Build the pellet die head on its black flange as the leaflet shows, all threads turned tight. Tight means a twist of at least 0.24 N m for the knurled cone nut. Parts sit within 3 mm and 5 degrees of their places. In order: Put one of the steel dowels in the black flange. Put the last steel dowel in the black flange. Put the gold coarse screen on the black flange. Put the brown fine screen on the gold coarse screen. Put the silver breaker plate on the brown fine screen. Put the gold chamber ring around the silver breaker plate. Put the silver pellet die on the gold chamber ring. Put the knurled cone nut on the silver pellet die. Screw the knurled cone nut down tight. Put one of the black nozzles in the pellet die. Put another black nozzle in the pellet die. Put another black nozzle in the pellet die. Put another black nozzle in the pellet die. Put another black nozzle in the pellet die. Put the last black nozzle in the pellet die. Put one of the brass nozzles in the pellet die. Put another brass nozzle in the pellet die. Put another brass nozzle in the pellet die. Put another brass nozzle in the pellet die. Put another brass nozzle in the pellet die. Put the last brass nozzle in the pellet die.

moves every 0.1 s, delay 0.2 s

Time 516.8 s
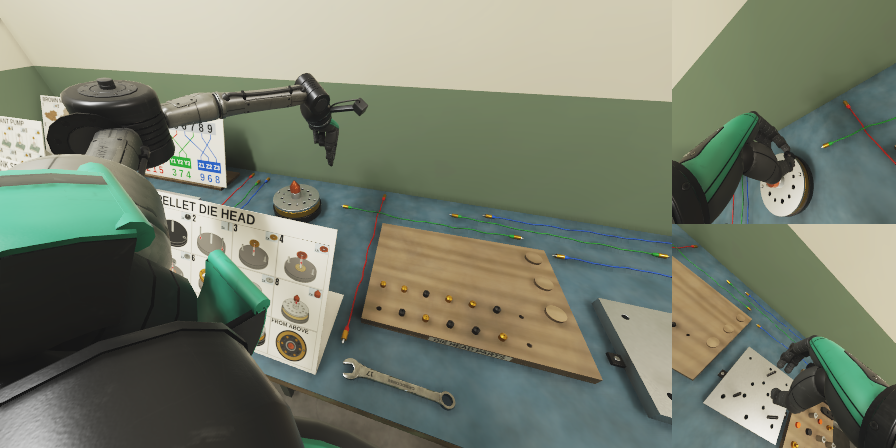C541 R658563287500600500523500597031t515523624i524570625m506570625r490540566l479539560e615549197 L493582422500600500482500402002t515466624i516442626m506455563r490457556l478458551e431529335 E543540

L445531526500502500500
L451540520500502501500e505509503
L460547514501502501500e509511505
L472546509
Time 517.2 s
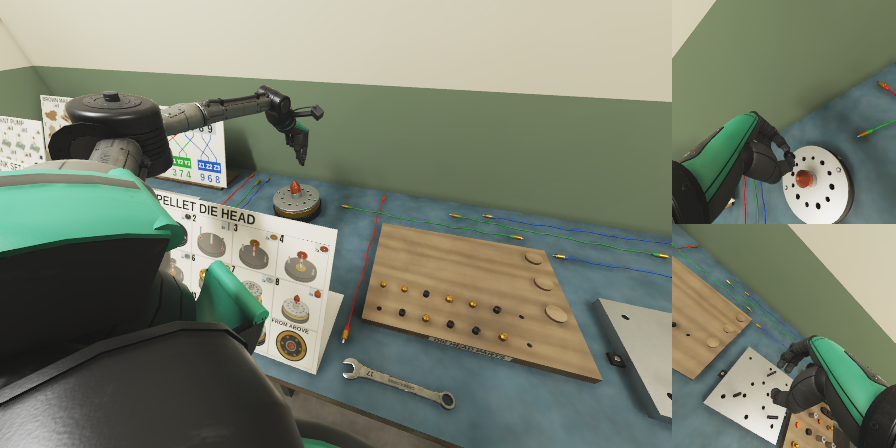C541 R658563287500600500523500597031t515523624i524570625m506570625r490540566l479539560e616549197 L473589434501600500479500402002t515466624i516442626m506455563r490457556l478458551e430533335 E543540

L484541504
L493531501500500500500
L498521500
L500510500
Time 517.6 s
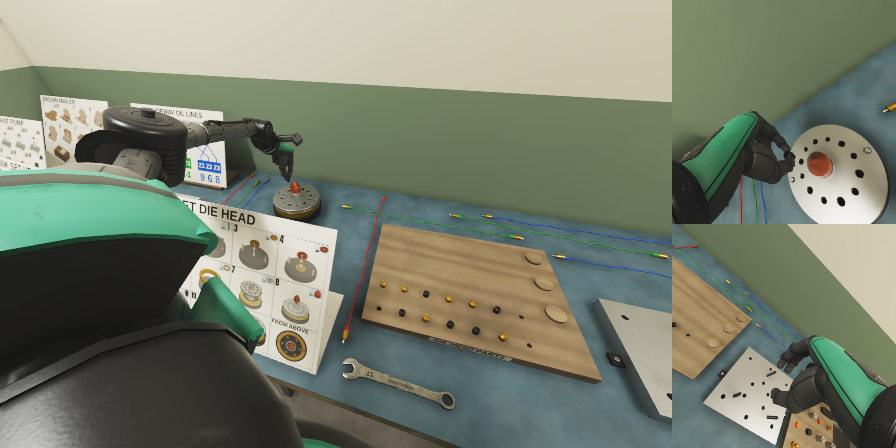C541 R658563287500600500523500597031t515523624i524570625m506570625r490540566l479539560e616549197 L458607440500600501477501403002t515466624i516442626m506455563r490457556l478458551e434538337 E543540

hold
hold
hold
hold
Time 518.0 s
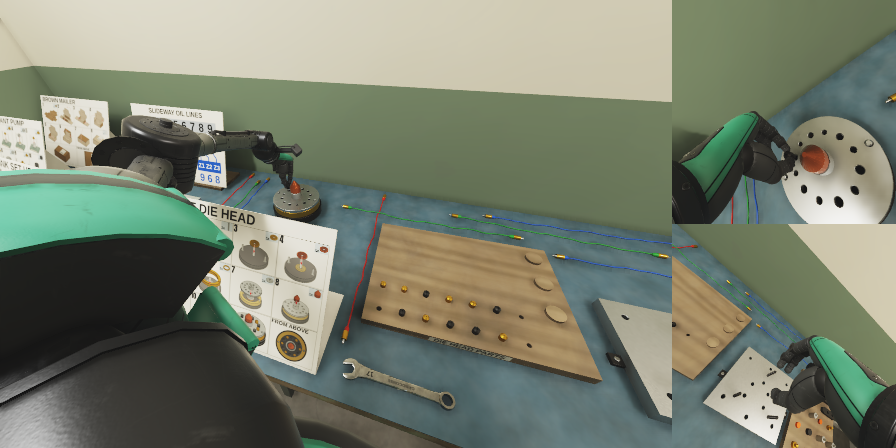C541 R658563287500600500523500597031t515523624i524570625m506570625r490540566l479539560e616549197 L457615440500600500477500403002t515466624i516442626m506455563r490457556l478458551e436541338 E543540

hold
L500502500
L500505501
L500508501
L499509500501500499500
L500506500
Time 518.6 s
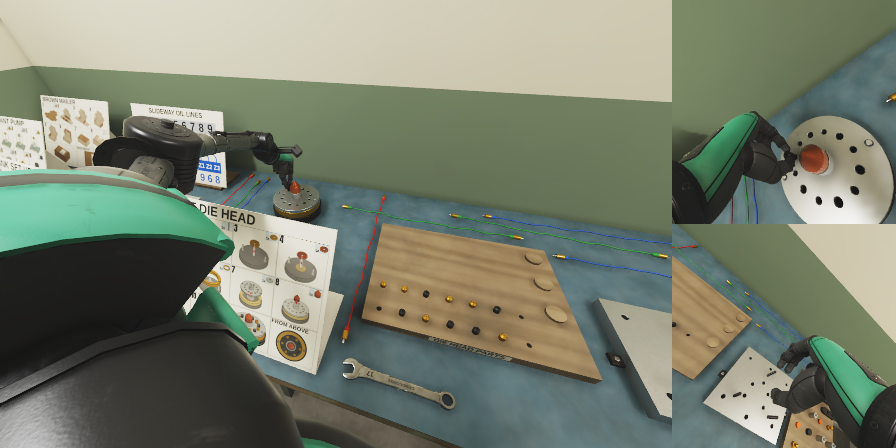C541 R658563287500600500523500597031t515523624i524570625m506570625r490540566l479539560e616549197 L457616440500600500477500403002t515466624i516442626m506455563r490457556l478458551e437541338 E543540

L499502499500500500500
hold
L500499500
hold
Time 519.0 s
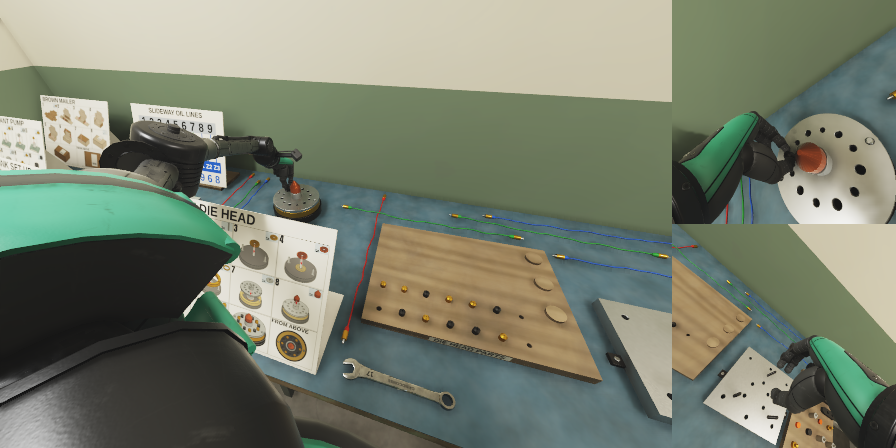C541 R658563287500600500523500597031t515523624i524570625m506570625r490540566l479539560e616549197 L457618440501600501477501403002t515466624i516442626m506455563r490457556l478458551e437543338 E543540

hold
hold
hold
hold
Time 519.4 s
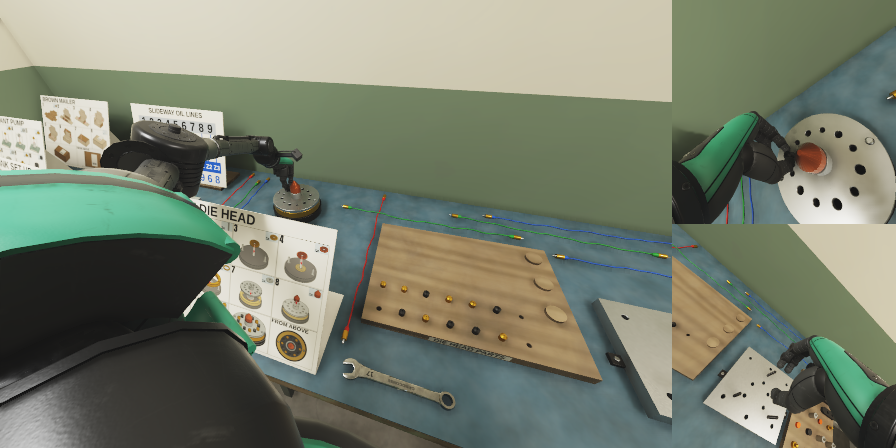C541 R658563287500600500523500597031t515523624i524570625m506570625r490540566l479539560e616549197 L457618440501600501477501403002t515466624i516442626m506455563r490457556l478458551e438543338 E543540

hold
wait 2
L499499500
hold
hold
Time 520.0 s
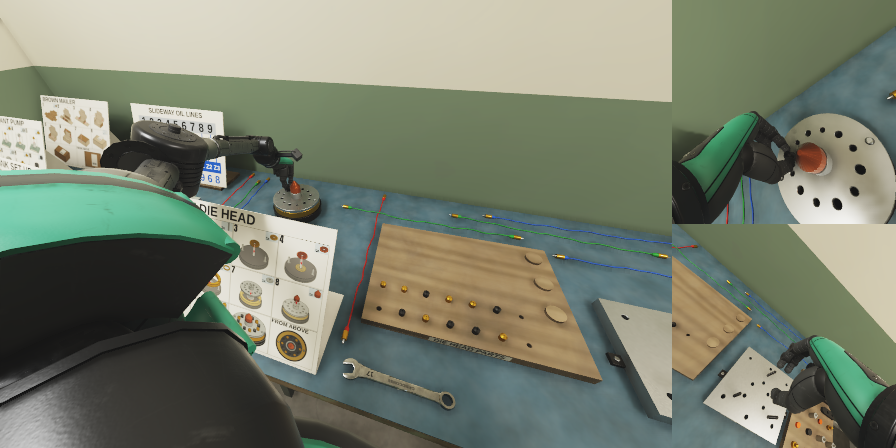C541 R658563287500600500523500597031t515523624i524570625m506570625r490540566l479539560e616549197 L457618440501600501477501403002t515466624i516442626m506455563r490457556l478458551e438543338 E543540

hold
hold
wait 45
L500501499t501493498i501508497
L500503499t500498500i500502500
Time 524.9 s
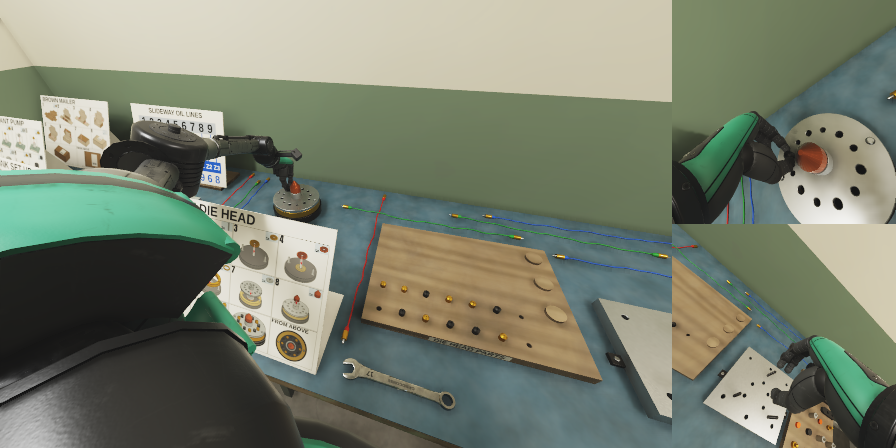C541 R658563287500600500523500597031t515523624i524570625m506570625r490540566l479539560e616549197 L457618440501600501477501403002t515466624i516442626m506455563r490457556l478458551e438543338 E543540

Lt500501500i500499500
L500500500t500501500i500499500
L500493500t500502500i500499500
L500486500t500503500i500498500
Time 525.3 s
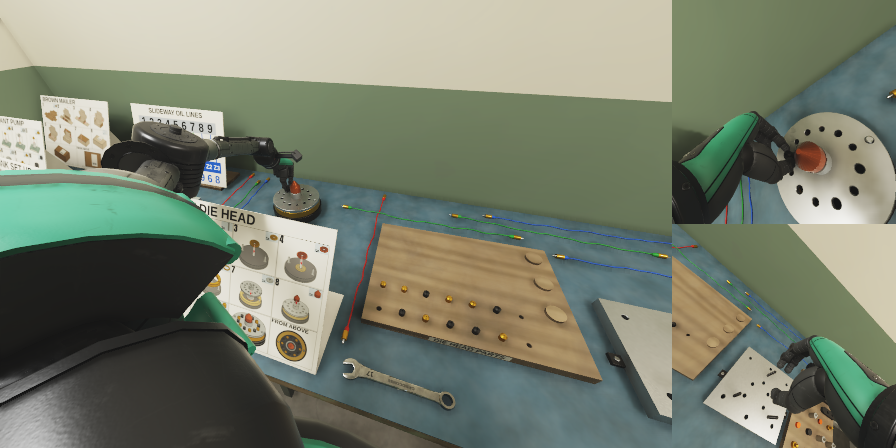C541 R658563287500600500523500597031t515523624i524570625m506570625r490540566l479539560e616549197 L457619440501600501477501403004t515467624i516440626m506455563r490457556l478458551e438543338 E543540

L500478500t500506500i499493499m500500502r500501502l500501501
L503471499t500505500m500499504r501503503l501502505
L509461498500498500500t500502500m500501504r500502506l501501504
L518454496500497500500i500499500m500502507r500501504l501502504
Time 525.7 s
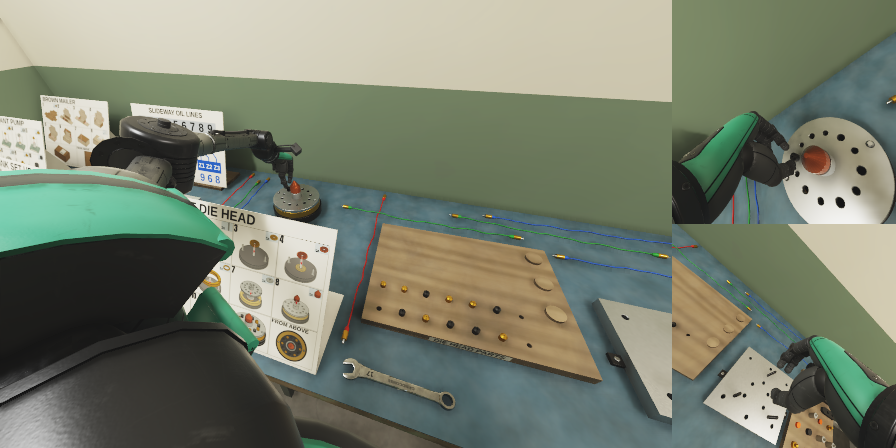C541 R658563287500600500523500597031t515523624i524570625m506570625r490540566l479539560e616549197 L457614440500600501477501403009t515470624i516438626m507455563r490457556l478459551e436541337 E543540

L531452491500495500500l501501504e490480496
L542455486500492500500m500499504r500500502l500500504e494482497
L552463480500490500500m500500502r500500502e501486500
L556473475500490500500m500500502r500500502l500500502e507488502
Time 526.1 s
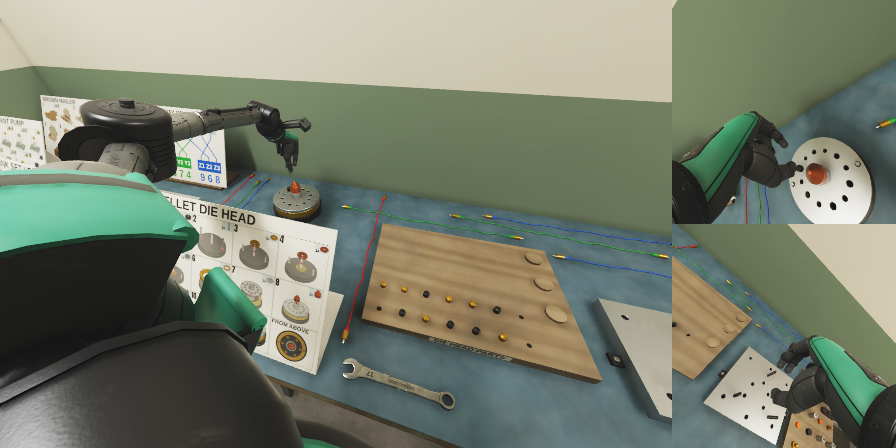C541 R658563287500600500523500597031t515523624i524570625m506570625r490540566l479539560e616549197 L466595438501600501482501402012t515472624i515433625m507457571r490460562l479461557e431534336 E543540

L559482470500490500500r500500502
L558489466500489500500m500500502r500500502
L556496462500490499500r500500502
L553501458500491499500e518491506
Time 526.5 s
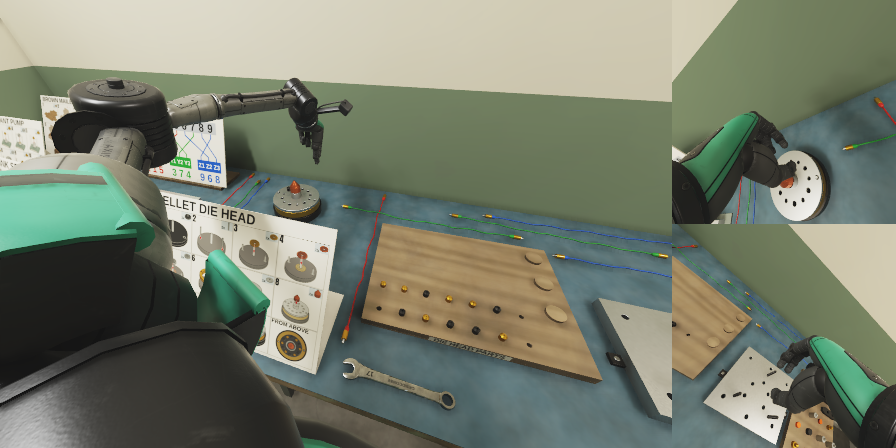C541 R658563287500600500523500597031t515523624i524570625m506570625r490540566l479539560e616549197 L488585427500600501497501400012t515472624i515433625m507457573r490460564l478461560e432529336 E543540

L550506454500491500500
L547508452500491500500
L543512449499492500500
L539514447499493499500e524497506
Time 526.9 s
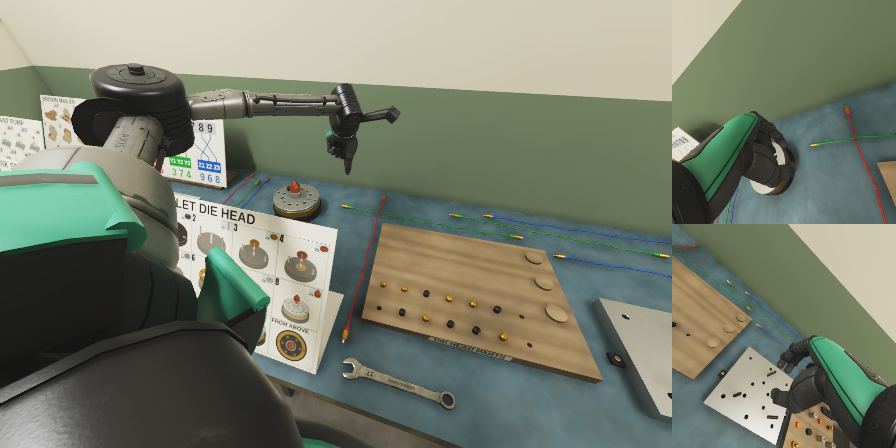C541 R658562287500600500523500597031t515523624i524570625m506570625r490540566l479539560e616549197 L508585412500600502508502400012t515472624i515433625m507457574r490460566l478461560e439525338 E543540

L535517444499494499500e524497505
L531519443499495500500e525496504
L527522441499495500500
L524522441499495500500
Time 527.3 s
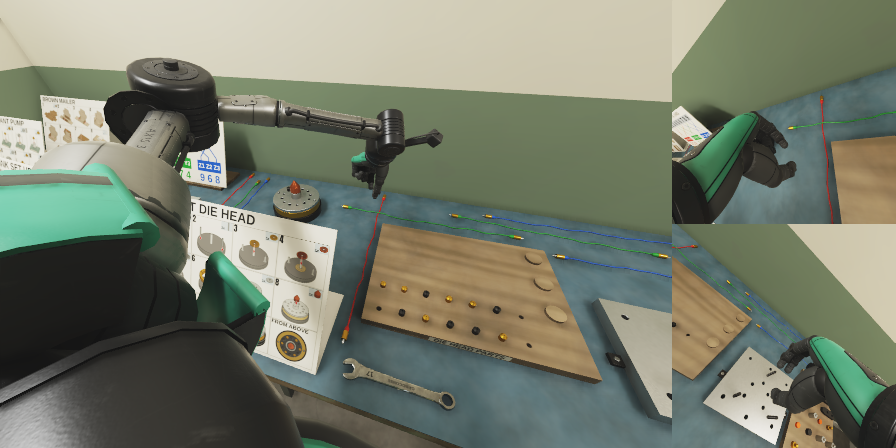C541 R658563287500600500523500597031t515523624i524570625m506570625r490540566l479539560e616548197 L526591388500600502520502402012t515472624i515434625m507457574r490460566l478461560e448524341 E543540

L519523440499496500500
L515525439499497500500e529507502
L511527439500497500500e530507501
L508528439500497499500e533509499
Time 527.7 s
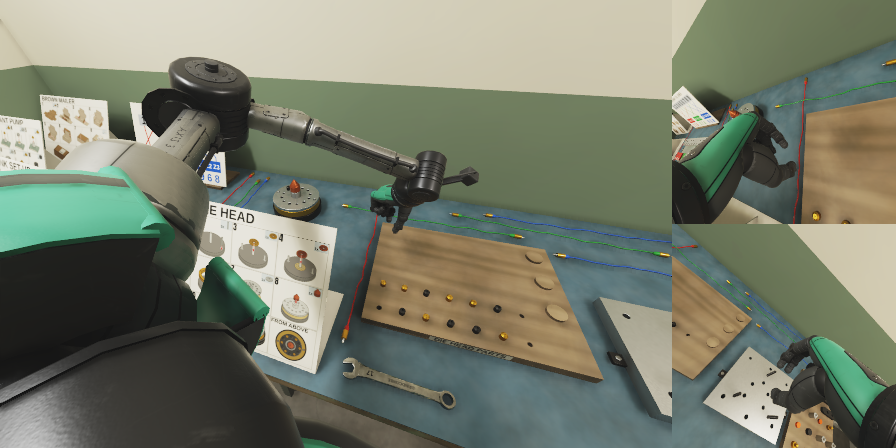C541 R658562287500600500523500597031t515523624i524570625m506570625r490540566l479539560e615548197 L534599367500600502525502403012t515472624i515434625m507457574r490460566l478461560e459525342 E543540

L504530441499497500500
L501529445
L498528454499499500500
L497525465
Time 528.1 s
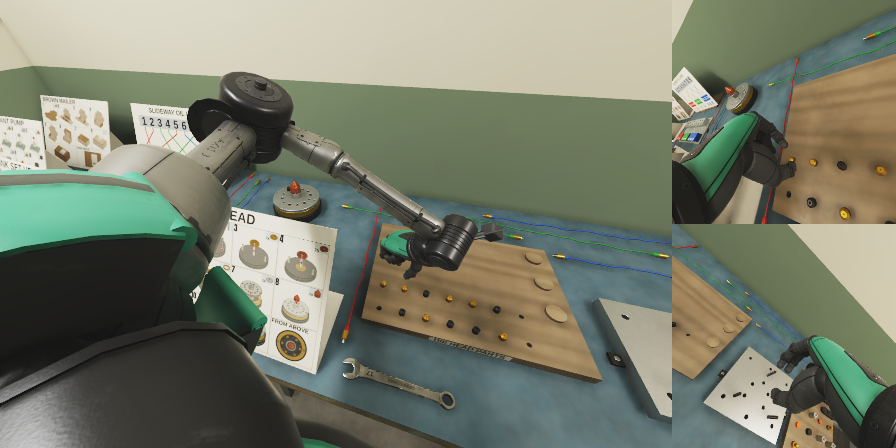C541 R658563287500600500523500597031t515523624i524570625m506570625r490540566l479539560e616549197 L538613340500600502530502405012t515472624i515434625m507457574r490460566l478461560e472529342 E543540

L497520478
L498515488
L500509495
Le504498499
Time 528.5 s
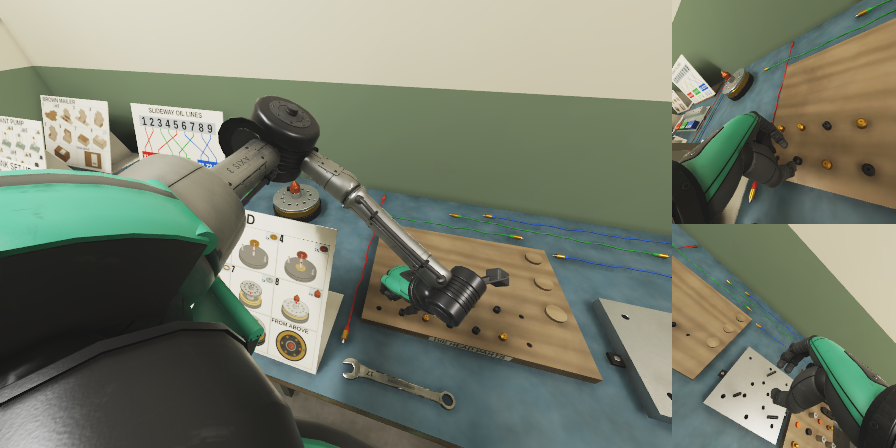C541 R658563287500600500523500597031t515523624i524570625m506570625r490540566l479539560e616549197 L537622327500600502530502405012t515472624i515434625m507457574r490460566l478461560e480537341 E543540

hold
L499499501500499500500
hold
L500499500
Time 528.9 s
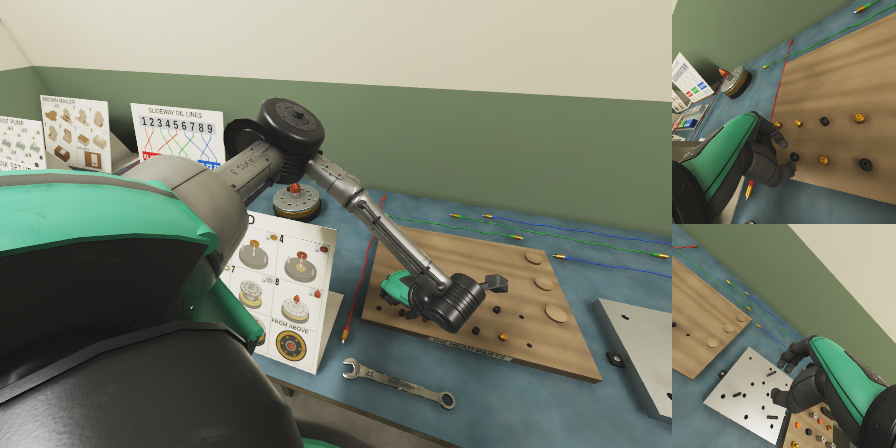C541 R658563287500600500523500597031t515523624i524570625m506570625r490540566l479539560e616549197 L537624326500600502530502405012t515472624i515434625m507457574r490460566l478461560e482537340 E543540

L500501500t500498500i500502500
L501508500t500496500i500504500
L501514499499500500500t500496500i500505500
L501513499t500496500i500505500
L500507500t500497500i500505500
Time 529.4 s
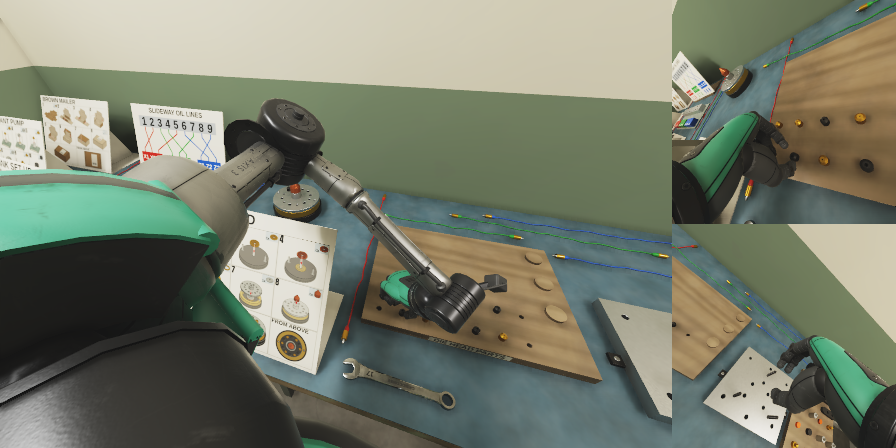C541 R658563287500600500523500597031t515523624i524570625m506570625r490540566l479539560e616549197 L537624326500600502531502405011t515471624i515434625m507457574r490460566l478461560e482538340 E543540

Lt500497500i501505500
Lt500496500i500501500
Lt500499500i500502499
Lt500496499i501507498m500500499r500500499l501500499
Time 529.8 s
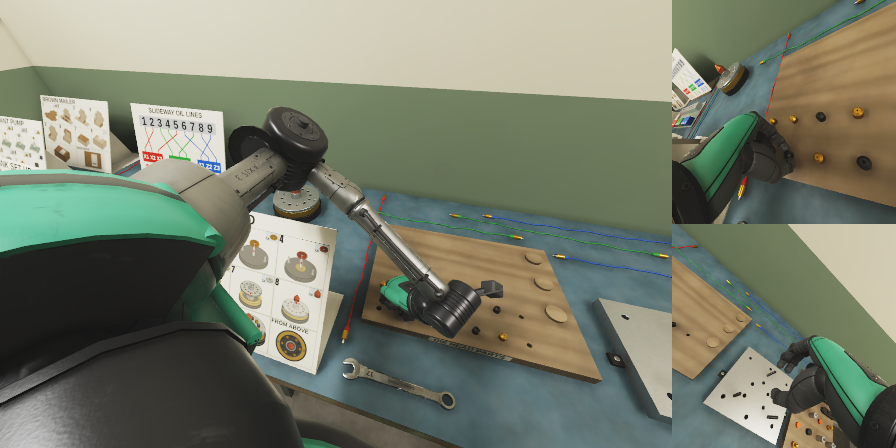C541 R658563287500600500523500597031t515523624i524570625m506570625r490540566l479539560e616549197 L538629326500600501531501405003t515467624i516440626m507457574r490460566l478461560e483540340 E543540

Lt501492497i502511496m500500497r500500497l501500497
Lt501490496i502512496
L500499499m500500497r500500497l501500497
L500494499t501489497m500500497r500500497l501499497
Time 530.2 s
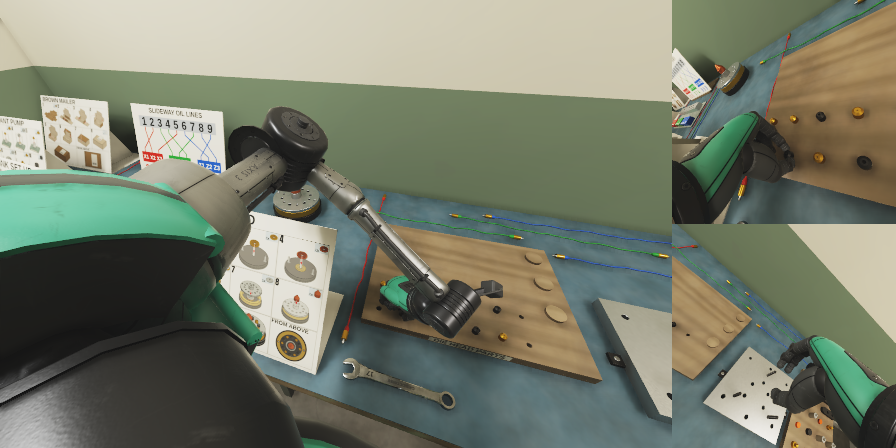C541 R658563287500600500523500597031t515523624i524570625m506570625r490540566l479539560e616549197 L538629326500600501531501405002t515466624i516441625m507456573r490460565l479461559e483540340 E543540

L500488501m500500497
L499481508t501490497m500500497r500500497l500500498
L497477519m500500497l500500498
L493475535500499500500m500500497r500499497l500500498
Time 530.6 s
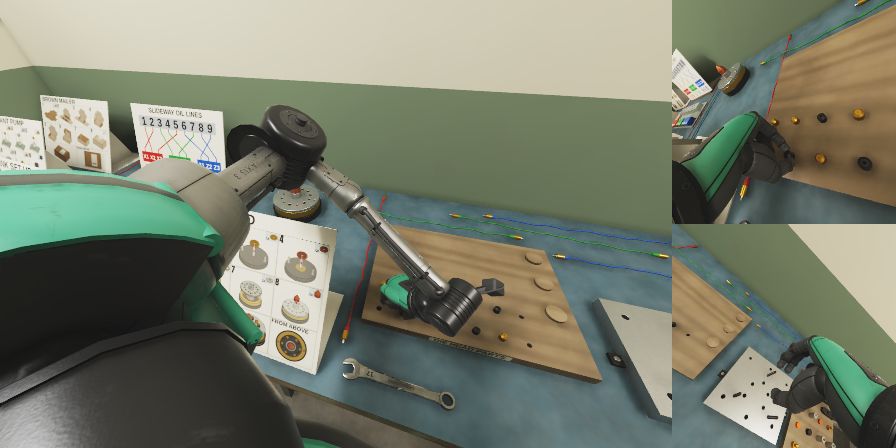C541 R658563287500600500523500597031t515523624i524570625m506570625r490540566l479539560e616549197 L538628326500600501531501405001t515466624i516442625m507456570r490460561l479461555e482539340 E543540

L488476547500498500500e465480506
L483477556500498500500m500500497l500499498e461481504
L480478559500498500500
L476479559500498500500m500499498r499499499
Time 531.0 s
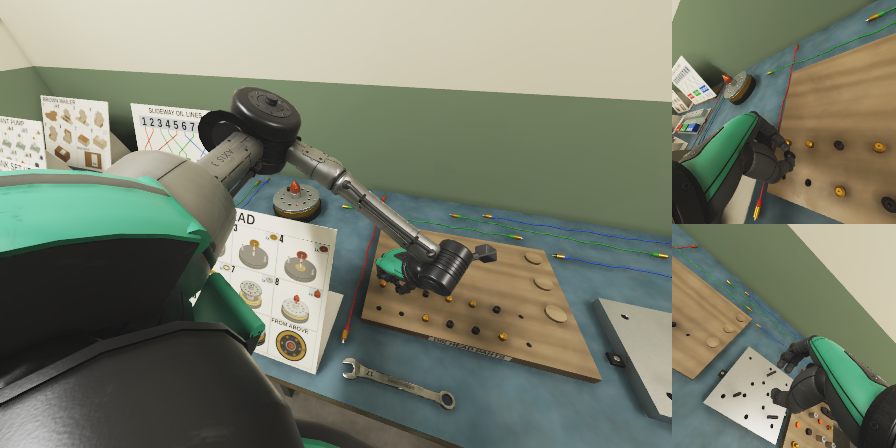C541 R658563287500600500523500597031t515523624i524570625m506570625r490540566l479539560e615549197 L535617339500600501532501405002t515466624i516442625m507456566r490459558l479460553e472533342 E543540

L473479559501498500500
L470481558501498500500r500499499l500499500e463494495
L468482556501498500500e466495494
L465484554501497500500e468499493
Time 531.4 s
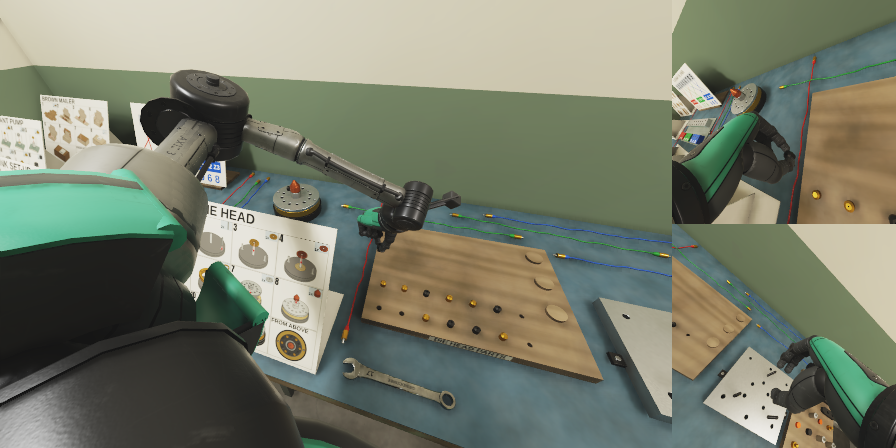C541 R658562287500600500523500597031t515523624i524570625m506570625r490540566l479539560e616548197 L525608362500600500535500406002t515466624i516442625m507455563r490458557l479459551e455528342 E543540

L462486553e470501492
L459487552501498500500e473503492
L457487550501498500500e474503491
L454490548501497500500e476504491
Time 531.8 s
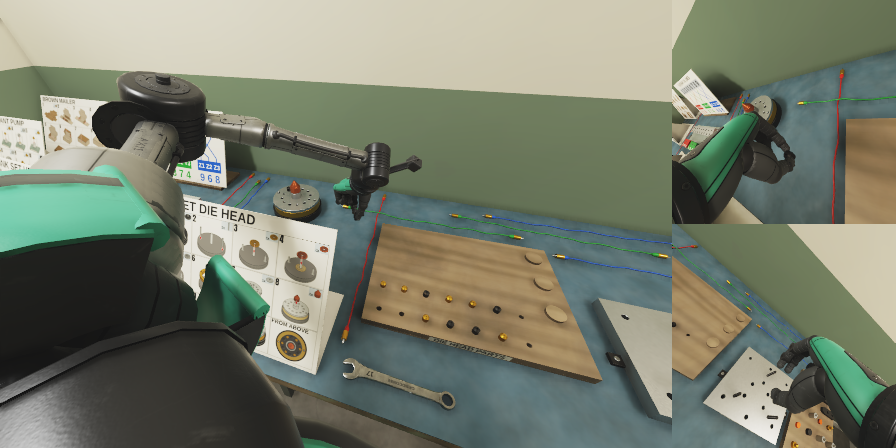C541 R658563287500600500523500597031t515523624i524570625m506570625r490540566l479539560e616549197 L511602385500600500538500407002t515466624i516442625m507455563r490458556l478459551e442528339 E543540

L452492546e481504492
L449495544500498500500e481508493
L448497541500497500500
L445503538
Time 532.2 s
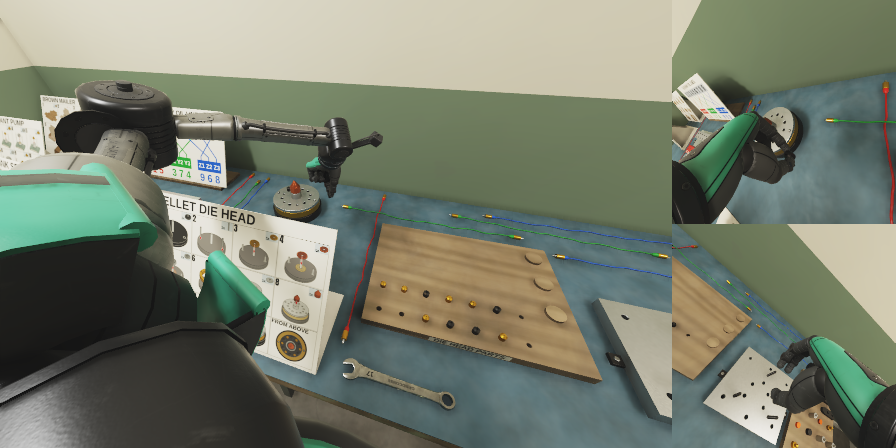C541 R658563287500600500523500597031t515523624i524570625m506570625r490540566l479539560e616549197 L492598405501600501540500409002t515466624i516442625m507455563r490458556l478459551e432529336 E543540

L445507535501498500500
L445515530501498500500
L449522525501498500500
L461529517
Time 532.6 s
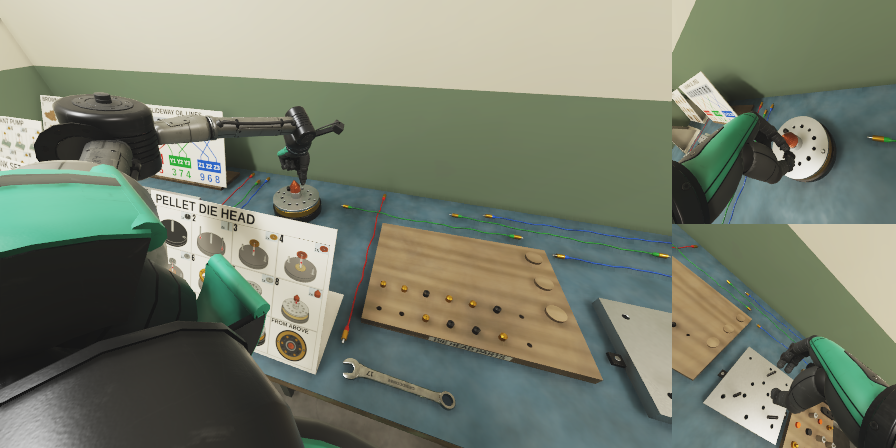C541 R658562287500600500523500597031t515523624i524570625m506570625r490540566l479539560e616548197 L473598419501600500543500410002t515466624i516442625m507455563r490458556l478459551e426532333 E543540

L475531510501499501500
L488526505
L496519502
L499510500
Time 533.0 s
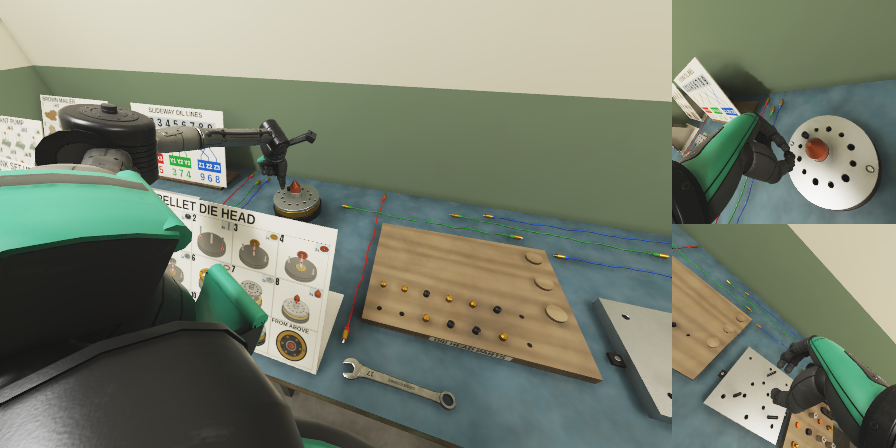C541 R658562287500600500523500597031t515523624i524570625m506570625r490540566l479539560e616549197 L454607428501600501545500411002t515466624i516442625m507455563r490458556l478459551e426535333 E543540

hold
hold
hold
L501503500499500500500
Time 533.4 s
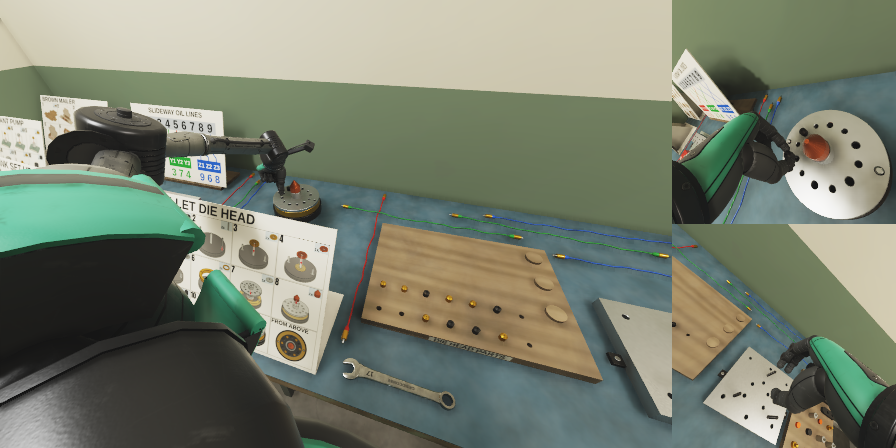C541 R658562287500600500523500597031t515523624i524570625m506570625r490540566l479539560e616549197 L452614429500600501545501411002t515466624i516442625m507455563r490458556l478459551e427536334 E543540

L502506500
L502509500
L501509499
L500506499
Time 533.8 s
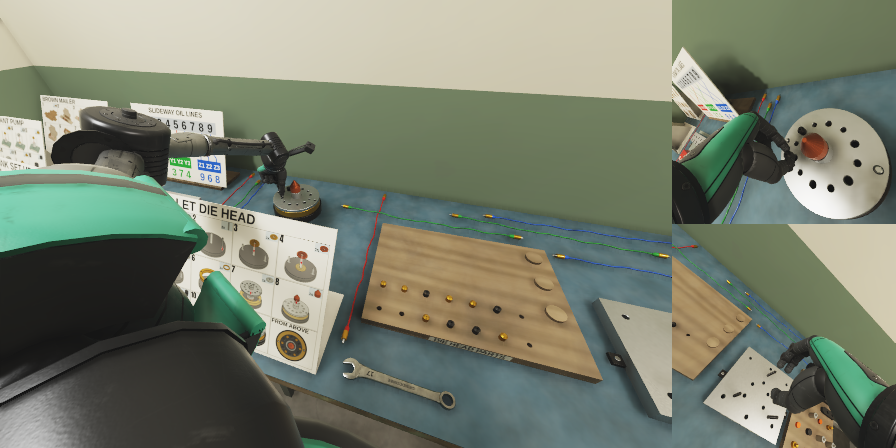C541 R658562287500600500523500597031t515523624i524570625m506570625r490540566l479539560e616549197 L452615429500600500545500411002t515466624i516442625m507455563r490458556l478459551e428537334 E543540

hold
hold
hold
hold
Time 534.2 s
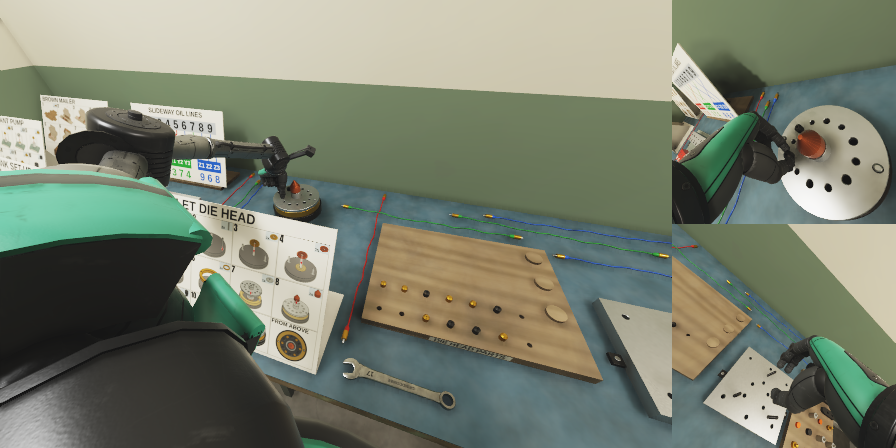C541 R658562287500600500523500597031t515523624i524570625m506570625r490540566l479539560e616549197 L453618429500600500545500411002t515466624i516442625m507455563r490458556l478459551e429537335 E543540

hold
hold
hold
hold
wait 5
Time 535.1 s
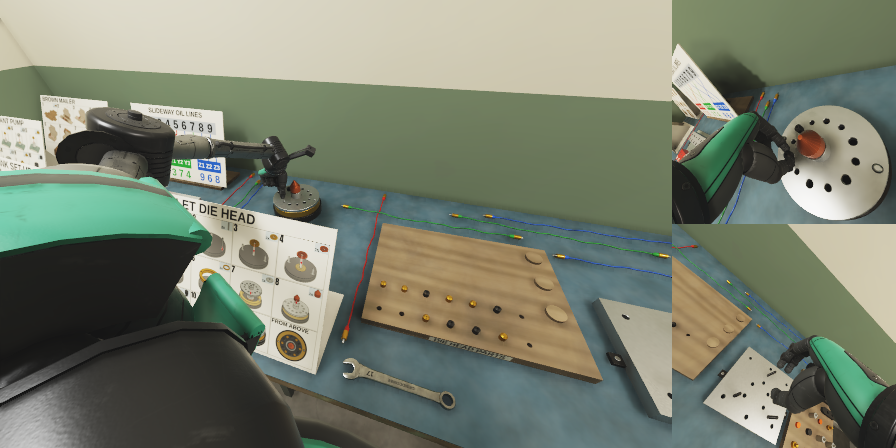C541 R658562287500600500523500597031t515523624i524570625m506570625r490540566l479539560e616549197 L453618429500600500545500411002t515466624i516442625m507455563r490458556l478459551e429537335 E543540

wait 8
Lt502489497r499499499
hold
hold
hold
hold
hold
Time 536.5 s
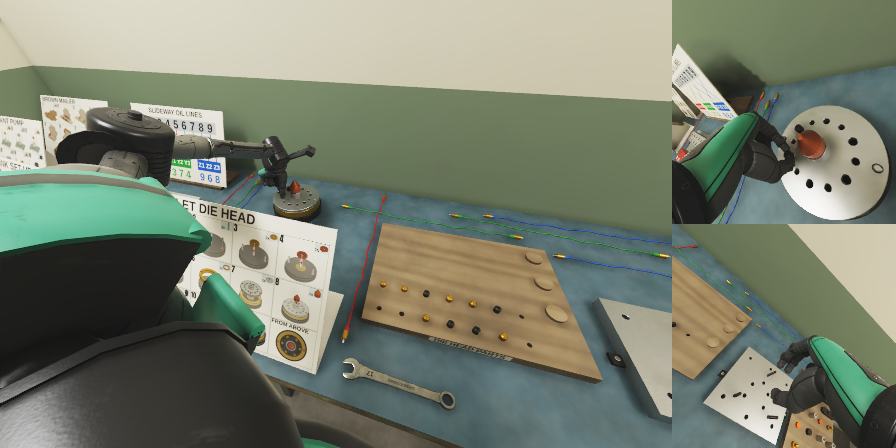C541 R658562287500600500523500597031t515523624i524570625m506570625r490540566l479539560e616549197 L453618429500600500545500411002t516465624i516442625m507455563r490457556l478458551e429537335 E543540

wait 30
L500502500t501494498i501506498
L500503500t500499500i500501500
Lt500501500i500499500
L500499500t500502500i500499500
L500493500t500502500i500498500
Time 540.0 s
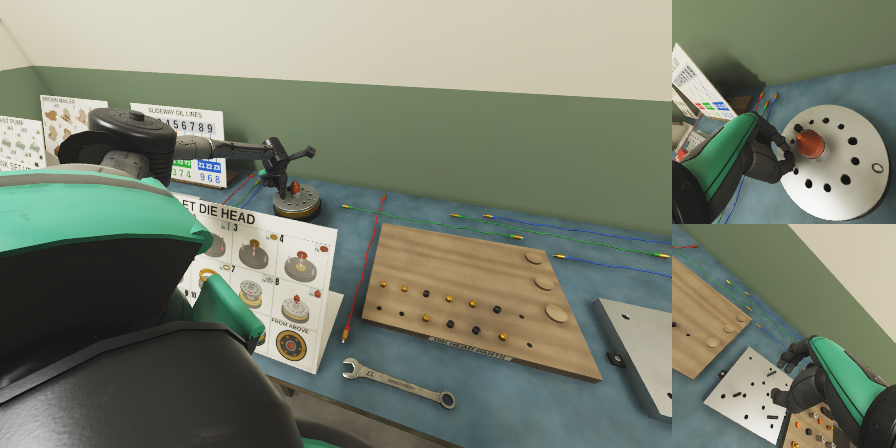C541 R658562287500600500523500597031t515523624i524570625m506570625r490540566l479539560e616549197 L453619429500600500545500411003t516466624i516441625m507455563r490457556l478458551e429537335 E543540

L500486500t500502500i499498500
L501478499t500504500i499495500m500500502r500501502l500501502
L504473497t500504500m500499504r500502506l500501503
L514467493i500496500m499500505r500501505l501503504
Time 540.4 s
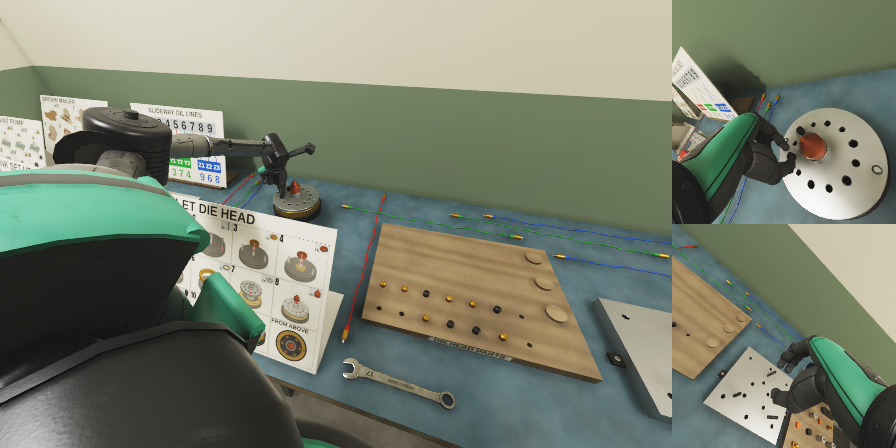C541 R658562287500600500523500597031t515523624i524570625m506570625r490540566l479539560e616549197 L453615429500600501545500411007t515469624i515438625m507455563r490457556l478459551e429537334 E543540

L526464486l501501505
L541468478m500503505r500500502
L551476471m500502504r500500502l500499503e504492504
L556486465m500501504r500500502l500500502e509492507
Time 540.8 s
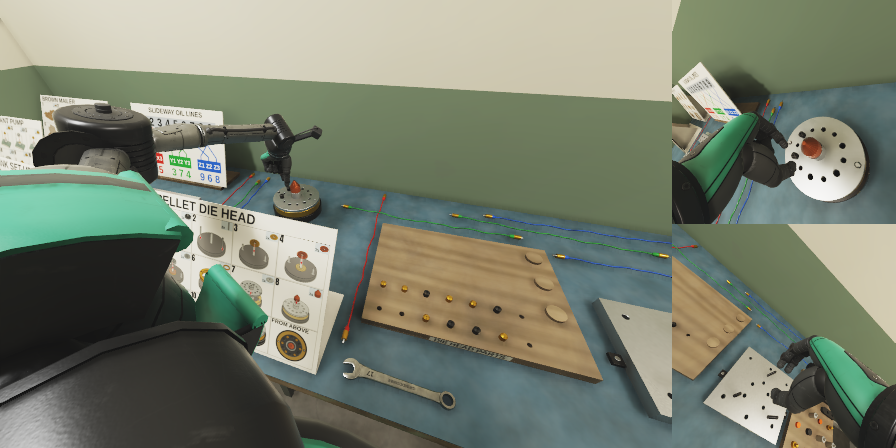C541 R658562287500600500523500597031t515523624i524570625m506570625r490540566l479539560e616549197 L460602425500600501545500411013t515472624i515434626m506455568r490459561l478461556e425535332 E543540

L557494462r500500502e514493507
L556501460499501500500m500499502r500500502e517495509
L556504459l501500501e521495510
L554507458499502500500r500501501e524496511
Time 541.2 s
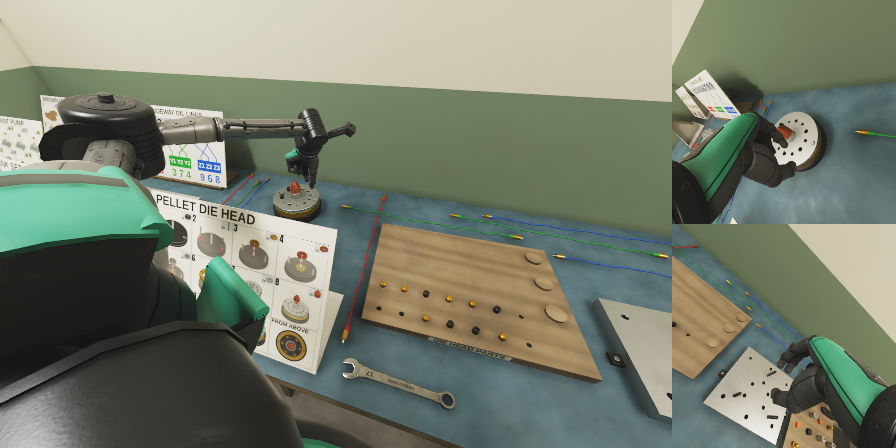C541 R658563287500600500523500597031t515523624i524570625m506570625r490540566l479539560e616549197 L479597413500600501545501411012t515472624i515433626m506457573r490459564l478461559e428532334 E543540

L553509457499503500500e527497511
L551510456500504500500r500501501e529497510
L550512455500504500500e532497510
L548514454499505500500
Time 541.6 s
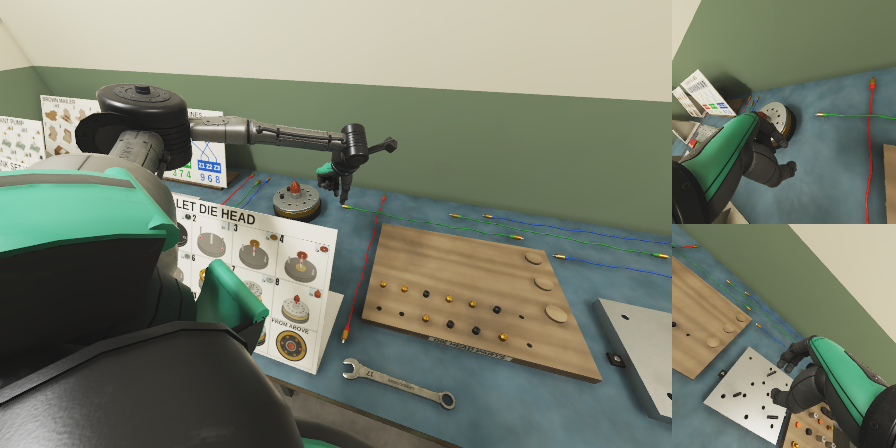C541 R658563287500600500523500597031t515523624i524570625m506570625r490540566l479539560e616549197 L505600394500600500542500409012t515472624i515433626m506456574r490460565l479461560e437530338 E543540

L547514454499506499500
L546515453499508499500
L545517452500510500500e540502504
L543519451500512500500e540503502
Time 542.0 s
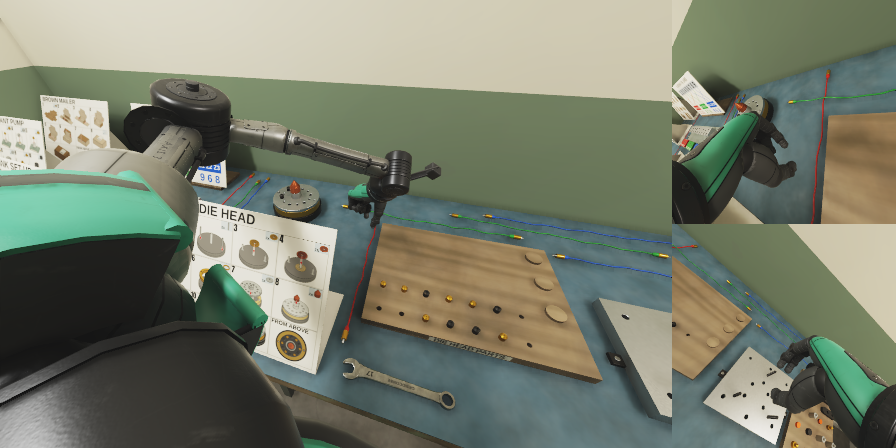C541 R658563287500600500523500597031t515523624i524570625m506570625r490540566l479539560e616549197 L524605376500600501535501406012t515472624i515433626m506456574r490460566l479461560e451530342 E543540

L541520450500513500500e539506500
L538521450499514500500e537509498
L535522452499515500500e535512496
L529520460500515499500e529510495
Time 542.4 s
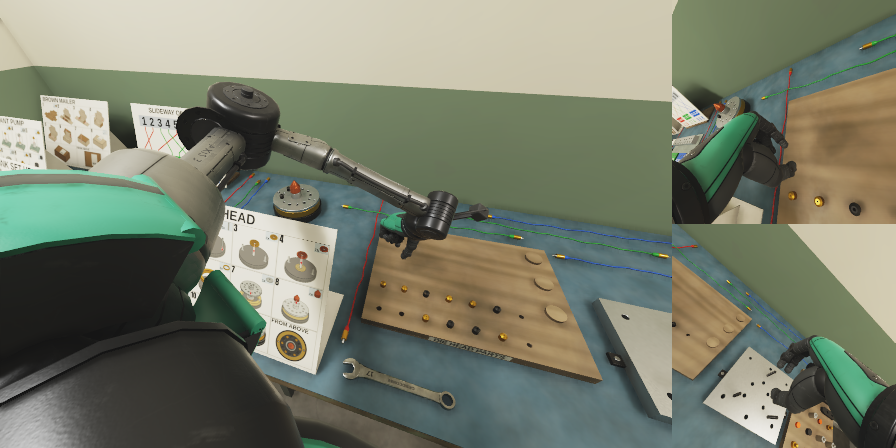C541 R658562287500600500523500597031t515523624i524570625m506570625r490540566l479539560e616548197 L542613356499600501519501402012t515472624i515433626m506456574r490460566l479461560e467532343 E543540

L522518467500513499500e523509495
L514515478500509499500e516507496
L508512487500506500500
L503507495
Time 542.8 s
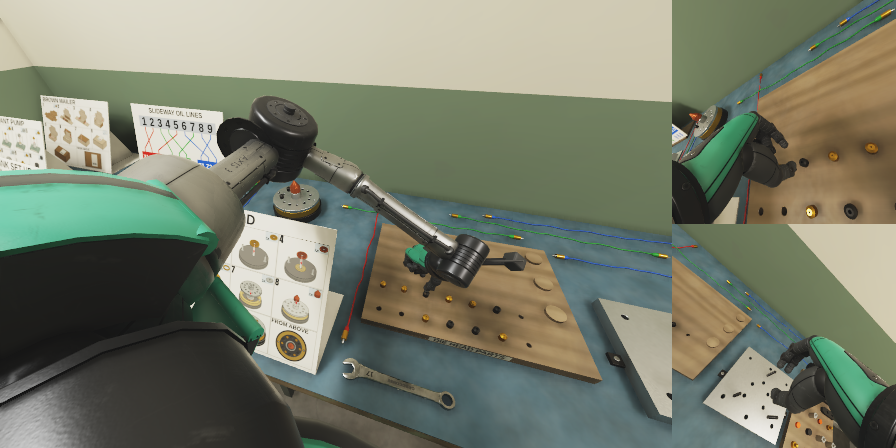C541 R658563287500600500523500597031t515523624i524570625m506570625r490540566l479539560e615549197 L552621341500600501502501400012t515472624i515433626m506456574r490460566l479461560e480537341 E543540

hold
hold
L499507500499500499500t500498500i500503500
L499514500t500495500i500505500
L499513500i500505500
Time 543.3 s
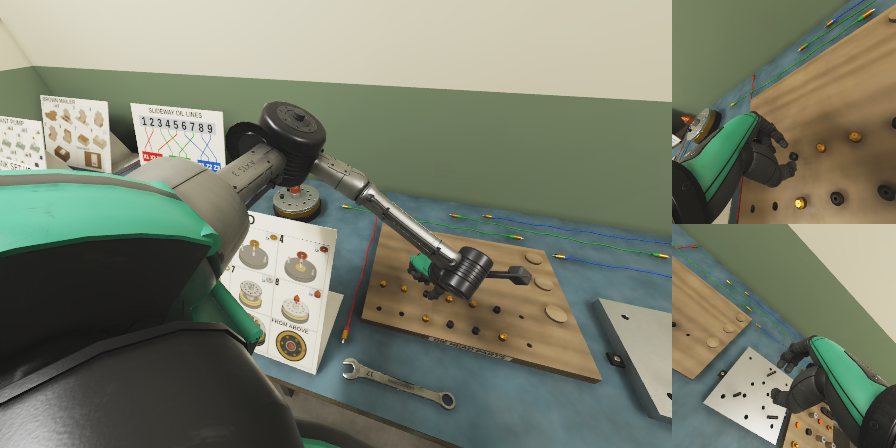C541 R658563287500600500523500597031t515523624i524570625m506570625r490540566l479539560e616549197 L555624338500600501496501400012t515472624i515433626m506456574r490460566l479461560e483538340 E543540

L500507500t500496500i501506500
L500502500t500496500i501506500
Lt500496500i501506500
Lt500498500i500500499
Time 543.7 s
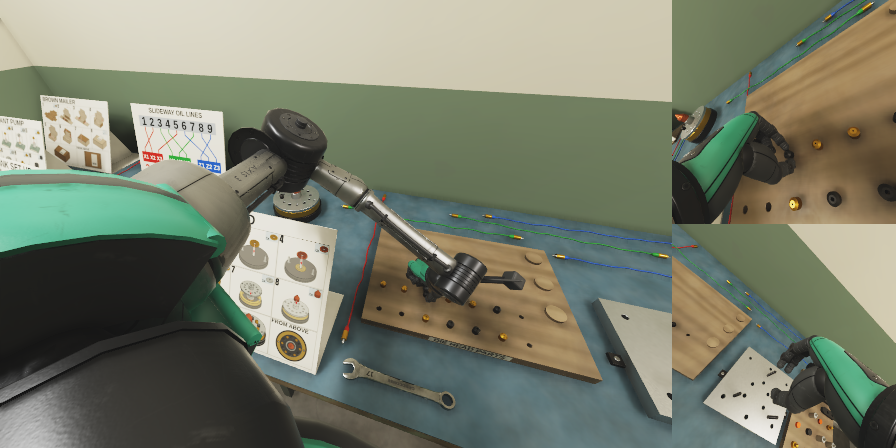C541 R658563287500600500523500597031t515523624i524570625m506570625r490540566l479539560e616549197 L555629338500600500496500400005t515468624i516439626m506456574r490460566l479461560e483541340 E543540

Lt500497499i501507498
Lt500493497i501511496m500500498r500500497l500500498
Lt501490496i502514495m500500497
L500499500m500500497r500500497l501500497
